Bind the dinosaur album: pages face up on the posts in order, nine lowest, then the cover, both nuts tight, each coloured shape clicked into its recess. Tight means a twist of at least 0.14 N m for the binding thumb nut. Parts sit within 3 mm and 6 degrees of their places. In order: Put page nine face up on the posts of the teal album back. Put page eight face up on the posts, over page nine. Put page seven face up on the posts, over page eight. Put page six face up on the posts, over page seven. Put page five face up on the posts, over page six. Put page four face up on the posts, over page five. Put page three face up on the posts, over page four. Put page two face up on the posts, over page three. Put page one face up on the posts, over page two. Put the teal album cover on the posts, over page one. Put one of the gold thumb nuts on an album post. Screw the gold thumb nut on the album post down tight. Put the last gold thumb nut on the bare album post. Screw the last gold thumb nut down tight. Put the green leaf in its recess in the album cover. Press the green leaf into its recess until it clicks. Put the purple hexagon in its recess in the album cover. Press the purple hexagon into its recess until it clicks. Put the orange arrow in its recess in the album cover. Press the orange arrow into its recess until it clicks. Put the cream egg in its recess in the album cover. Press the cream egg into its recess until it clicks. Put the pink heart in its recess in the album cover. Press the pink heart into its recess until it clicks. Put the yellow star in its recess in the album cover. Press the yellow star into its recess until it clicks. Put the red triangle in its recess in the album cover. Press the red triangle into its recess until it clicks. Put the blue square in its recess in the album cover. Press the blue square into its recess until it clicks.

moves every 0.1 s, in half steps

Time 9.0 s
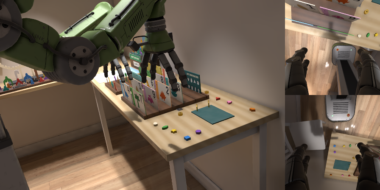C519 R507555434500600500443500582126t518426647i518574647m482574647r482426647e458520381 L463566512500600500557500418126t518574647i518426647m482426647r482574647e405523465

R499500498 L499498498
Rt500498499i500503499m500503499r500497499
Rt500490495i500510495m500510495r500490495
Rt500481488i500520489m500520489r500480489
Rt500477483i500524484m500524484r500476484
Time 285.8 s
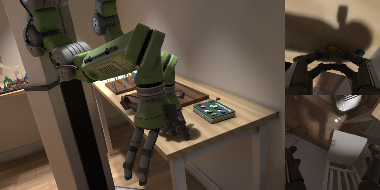C519 R498581376500600500559500581126t519406633i518594634m482595634r482406634e445529431 L507613461492599493566500425008t519512631i518488631m482494630r482506630e470545530

L521442517500488500500t500493495i500511494m500510494r500490494
L543442532500478500500
L569462548500466500500t500492495i500512493m500511494r500489493
L586488559501456502500t500491495i500513493m500512493r500488493
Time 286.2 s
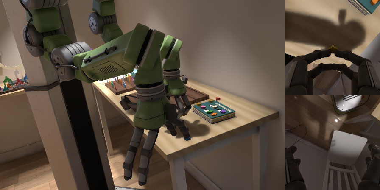C519 R498581376500600500559500581126t519406633i518594634m482595634r482406634e445529431 L516601467494599492577499436008t519512631i518488631m482495630r482505630e470542531

L594498563501452502500
L596500562502452499500
L594500563502452499500
L592500564500450497500
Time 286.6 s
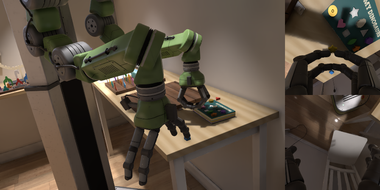C519 R498581376500600500559500581126t519406633i518594634m482595634r482406634e445529431 L536601480496599490594501467007t519511631i518488631m482495630r482505630e476541530

L591500563500452497500
L585502558502456499500
L561510541502468499500
L533518522502482499500
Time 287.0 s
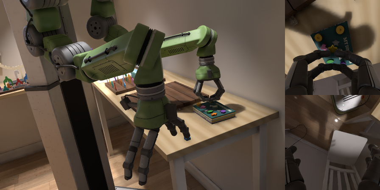C519 R498581376500600500559500581126t519406633i518594634m482595634r482406634e445529431 L554602492499599489600501497007t519511631i518488631m482495630r482505630e483541529

L512514508
L501506502
hold
hold
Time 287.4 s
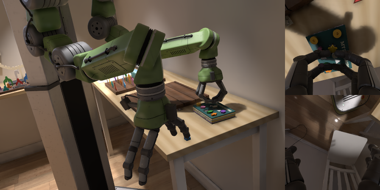C519 R498581376500600500559500581126t519406633i518594634m482595634r482406634e445529431 L555604493499599490600501500007t519511631i518488631m482495630r482505630e484541529

hold
L499510498500502500500
L498520497500504500500
L499522498
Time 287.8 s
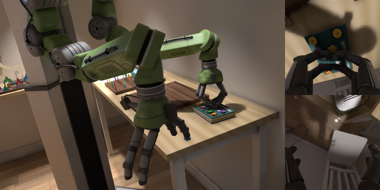C519 R498581376500600500559500581126t519406633i518594634m482595634r482406634e445529431 L555605493499599490600501499007t519511631i518488631m482495630r482505630e485542529

L497518500
L498508501
hold
hold
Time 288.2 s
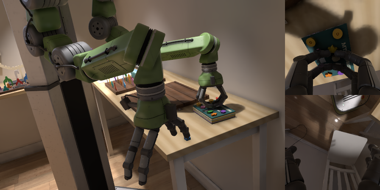C519 R498581376500600500559500581126t519406633i518594634m482595634r482406634e445529431 L555608492499599490600500498007t519511631i518488631m482495630r482505630e485542529

Lt500493495i500511494m500510494r500490494
L498500501t500498498i500504498m500504498r500496498
Lt500501500i500499500m500499500r500501500
L498496501t500502500
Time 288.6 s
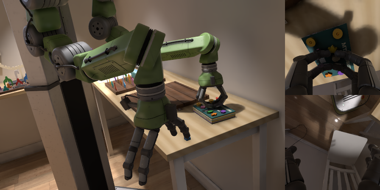C519 R498581376500600500559500581126t519406633i518594634m482595634r482406634e445529431 L555608492499599490600501498008t519512631i518488631m482494631r482507631e485542529

L498492501t500502500i500497500m500498499r500502499
L498488501499500498500t500504500i500495500m500494500r500506500
L498488507496500498500i500496500m500492500r500508500
L497490512493500498500t500501500i500499500
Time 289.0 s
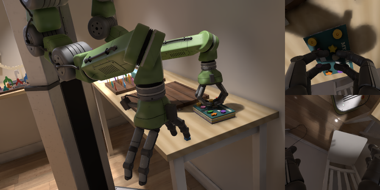C519 R498581376500600500559500581126t519406633i518594634m482595634r482406634e445529431 L555606493500599488600500498016t519516631i518484631m482488630r482513631e484542530

L497494510494500499500
hold
hold
hold
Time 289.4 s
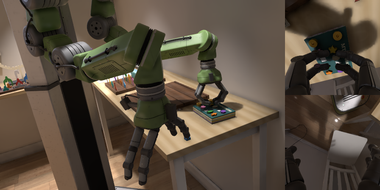C519 R498581376500600500559500581126t519406633i518594634m482595634r482406634e445529431 L555606494500599486600499498014t519515631i518485631m482485630r482515631e483542530

L498500501
hold
L498500501
L498500501
hold
L498500501
hold
Lt499496500i500503500m500503500r500497500
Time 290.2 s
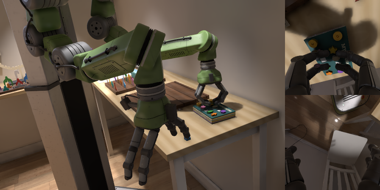C519 R498581376500600500559500581126t519406633i518594634m482595634r482406634e445529431 L555606494500599486600500498014t519515631i518485631m482485630r482515631e483542530

L498502501503500500500t499494500i500505500m500505500r500495500
L498504501506500501500i500505500r500495500
L498506501506500501500t500496500i500505500m500505500r500495500
L500508500t500496500i500505500m500505500r500495500
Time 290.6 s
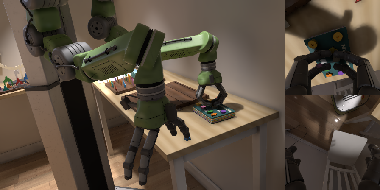C519 R498581376500600500559500581126t519406633i518594634m482595634r482406634e445529431 L555607494500599490600500498003t518509631i518490631m482490630r482510631e484542530

L498514501i500505500m500505500r500495500
L497520502t500496500i500505500m500505500r500495500
L493530503t500498498i500507497m500506496r500493496
L490536503t500490493i500518488m500518487r500481486
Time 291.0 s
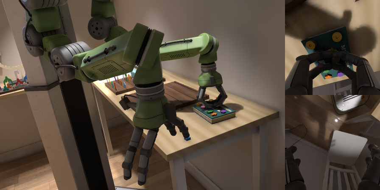C519 R497581376500600500559500581126t519406633i518594634m482595634r482406634e445529431 L555609494501600490600499498000t518506628i518494628m482494630r482506631e484543529

L490536503t500483486i500527478m500527475r500472474
Lt500481487i500528478m500528474r500471473
Lt500482489i500528480r500472474
Lm500528475
L493528503i500528480r500472475
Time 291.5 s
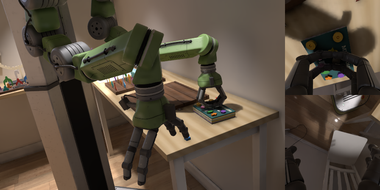C519 R497581376500600500559500581126t519406633i518594634m482595634r482406634e445529431 L555609494501600491600498499000t518505626i518494626m482495629r482505629e484543529

L495512504t500489494i500520488m500520484r500480483
L498494504t500502501i500503499m500503496r500498496
L499472506t500512504i500489503m500489501r500511501
L504452512497504500500t500513504i500487503m500487502r500513501
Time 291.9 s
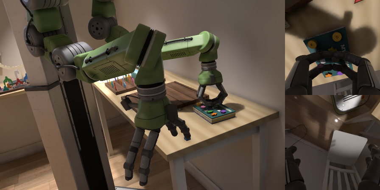C519 R498581376499600500559500581126t519406633i518594634m482595634r482406634e445529431 L556605494500600490600500498004t518511629i518491628m482491628r482509629e484542530

L519458546497512500500r500511502
L535476582500520500500t500504500
L546492602500522500500
L550502604500524500500
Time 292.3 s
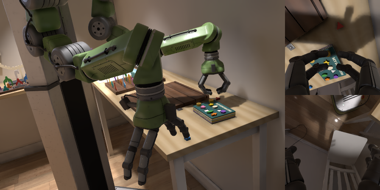C519 R498581376500600500559500581126t519406633i518594634m482595634r482406634e445529431 L563601511498599489599500484020t518518630i518482630m482482631r482517630e488541532

L543518586500520500500
L529532562502514499500
L513538533502508499500
L502536512
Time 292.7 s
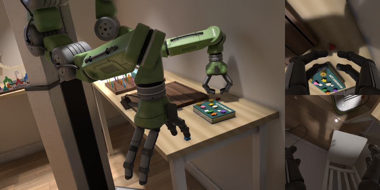C519 R498581376500600500559500581126t519406633i518594634m482595634r482406634e445529431 L569608523497599489597500475020t518518630i518482630m482482631r482518630e493542535

L497522500
hold
L499500498
hold
hold
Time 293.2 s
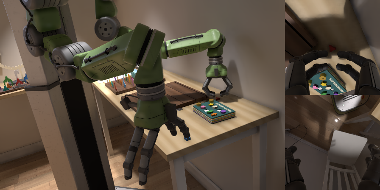C519 R498581376500600500559500581126t519406633i518594634m482595634r482406634e445529431 L569610522497599490597500475020t518518630i518482630m482482631r482518630e493543535

hold
hold
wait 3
L500508500500494500500
L500516500502488499500
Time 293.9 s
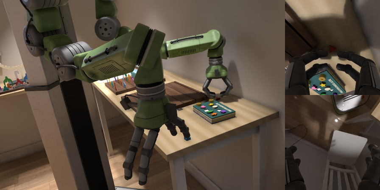C519 R498581376500600500559500581126t519406633i518594634m482595634r482406634e445529431 L569611522498599490597500476020t518518630i518482630m482482631r482518630e493543535

L500518500502490499500
L500516500500496500500
hold
L498504501
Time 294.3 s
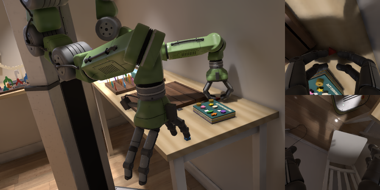C519 R498581376500600500559500581126t519406633i518594634m482595634r482406634e445529431 L569614522498600490598500481020t518518630i518482630m482482631r482518630e494544535

hold
hold
Lt500496500i500503500m500503500r500497500
L497500500t500494500i500505500m500505500r500495500
Lm500505500
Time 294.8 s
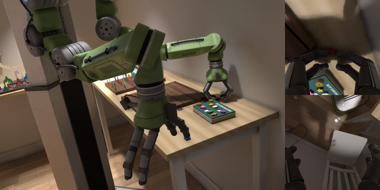C519 R498581376500600500559500581126t519406633i518594634m482595634r482406634e445529431 L569614522498600490598500481015t518515630i518484631m482484631r482516630e494544535

L498500501t500496500i500505500m500505500r500495500
Lt500502500i500500499m500505500r500495500
Lm500505500r500495500
Li500500499m500505500r500495500
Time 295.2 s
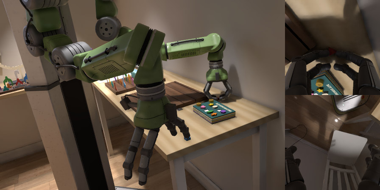C519 R498581376500600500559500581126t519406633i518594634m482595634r482406634e445529431 L569614522498600490598500481013t518514631i518485631m482489631r482511631e494544535

Lm500505500r500495500
Lt500499500m500501500r500499500
Lt500495498i500505498m500505497r500496497
Lt500494500i500504501m500503500r500497500
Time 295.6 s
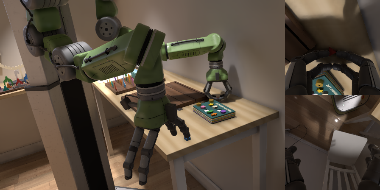C519 R498581376500600500559500581126t519406633i518594634m482595634r482406634e445529431 L569615522498600490598500481014t518515631i518485630m482493631r482507631e494544535

Lt500499500i500501500m500501499r500499500
L497498500t500496498i500506497m500505497r500495497
L497498500t500494495i500511493m500510493r500490493
L498494501t500491495i500513492m500512492r500488492
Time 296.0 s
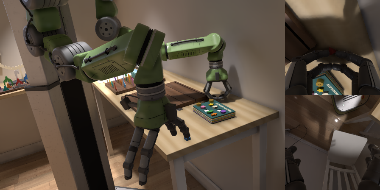C519 R498581376500600500559500581126t519406633i518594634m482595634r482406634e445529431 L569614522498600490598500481013t518514631i518485631m482494630r482506630e493544535

L498490501
L498474501m500512493
L498456497i500514493r500488494
L495440478500492500500
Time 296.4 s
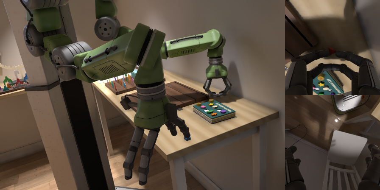C519 R498581376500600500559500581126t519406633i518594634m482595634r482406634e445529431 L569609522498600490598500481013t518514631i518485631m482495630r482505629e493543535

L491440456500484500500
L487460426500474500500
L482484404501466502500
L480498395498462501500
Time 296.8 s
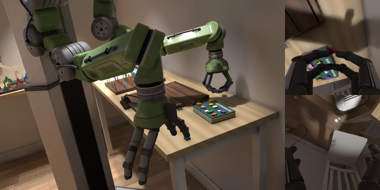C519 R498581376500600500559500581126t519406633i518594634m482595634r482406634e445529431 L566600507500600491600500499012t518514631i518485631m482494630r482505630e491540531

L479500394498462501500
L479500399498462501500
L482500407497466500500
L487508436499476498500
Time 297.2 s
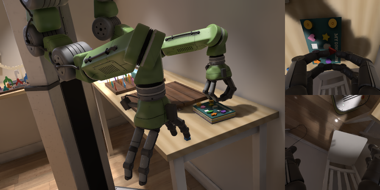C519 R498581376500600500559500581126t519406633i518594634m482595634r482406634e445529431 L563601485503600491597500526012t518514631i518486631m482494630r482505630e491538525

L491518466500488500500
L497516490498496501500
L499506498497498500500
hold
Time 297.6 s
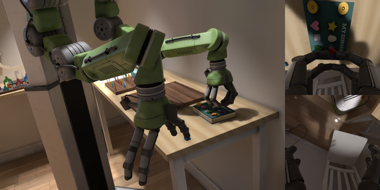C519 R498581376500600500559500581126t519406633i518594634m482595634r482406634e445529431 L562604481503600491595500532012t518514631i518486631m482494630r482505630e492538523

hold
hold
L500510500
L500522500500502500500
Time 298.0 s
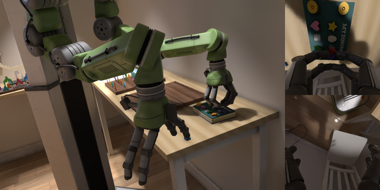C519 R498581376500600500559500581126t519406633i518594634m482595634r482406634e445529431 L562604481503600491595500532012t518514631i518486631m482494630r482505630e492539523

L500522500
L500516500
L498508501
hold
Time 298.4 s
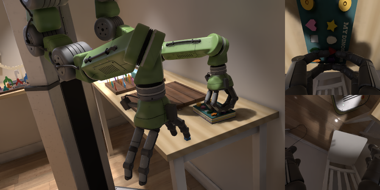C519 R498581376500600500559500581126t519406633i518594634m482595634r482406634e445529431 L562608480503600491595500531012t518514631i518485631m482494630r482505630e492540523

hold
L498502501
Lt500493496i500510495m500510495r500491495
L498500501t500498498i500504498m500504498r500497498
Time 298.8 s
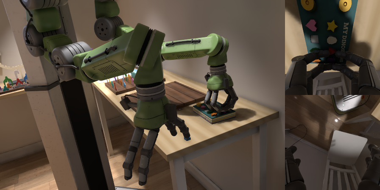C519 R498581376500600500559500581126t519406633i518594634m482595634r482406634e445529431 L562608480503600491595500531012t518514631i518485631m482494630r482505630e492540523

Lt500501500i500499500m500499500r500501500
L498498501t500502500
L498496501t500503500i500497500m500498499r500501499
L498490501t500503500i500497500m500498499r500502499
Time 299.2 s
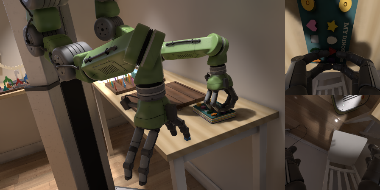C519 R498581376500600500559500581126t519406633i518594634m482595634r482406634e445529431 L562608480503600491595500531015t518516631i518485631m482492631r482507630e492540523

L498486501t500504500i500494500m500490500r500510500
L496488501496500498500t500501500i500497500
L493492501490500497500i500499500r500509501
L494496502i500502500
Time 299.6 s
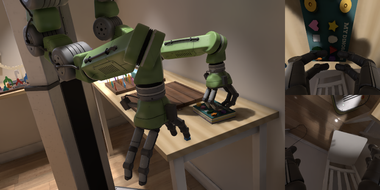C519 R498581376500600500559500581126t519406633i518594634m482595634r482406634e445529431 L561606480504599488595500531022t518518631i518480631m482484631r482516630e490540524

Lr500502500
hold
hold
hold
L498502501503500500500t501495500i500505500m500505500r500495500
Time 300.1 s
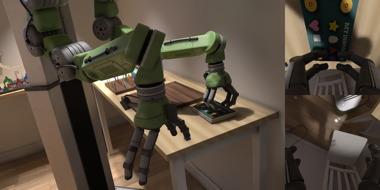C519 R498581376500600500559500581126t519406633i518594634m482595634r482406634e445529431 L561606480504599487595500531019t518518631i518482631m482483631r482517630e490540524

L498504501508500501500
L498504501t500495500i500505500m500505500r500495500
L498504501t500496500i500505500m500505500r500495500
L498504501i500505500m500505500r500495500
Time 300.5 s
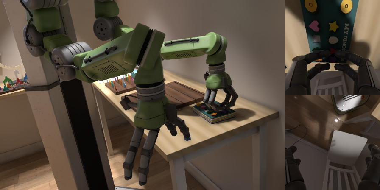C519 R498581376500600500559500581126t519406633i518594634m482595634r482406634e445529431 L561607480504599491595500531009t518512631i518488631m482488631r482512631e491540523

L498506501t500497500i500505500m500505500r500495500
L498512501t500496500i500505500m500505500r500495500
L497520502t500496500i500505500m500505500r500495500
L493530503t500497500
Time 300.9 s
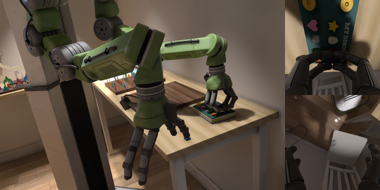C519 R498581376500600500559500581126t519406633i518594634m482595634r482406634e445529431 L561608480504599490595499531000t518508630i518493630m482493631r482507631e491540523

L491536505t500497501
L491536505
hold
hold
